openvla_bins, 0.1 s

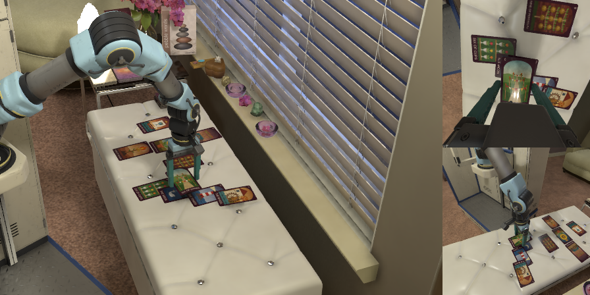R -108 90 1847, -3 81 58, 89 -24 38, 69. Camera 1209, 3 -82 -58

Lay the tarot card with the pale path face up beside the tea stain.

132 139 113 128 128 128 215
